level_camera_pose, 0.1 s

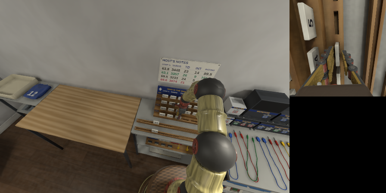R 325 934 582, 1 100 2, -22 3 -98, 20. Base. Camera 991, 0 74 67, 100 0 0
R581733396501600502478503402020 B500500500

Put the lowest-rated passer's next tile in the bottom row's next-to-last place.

R579725395
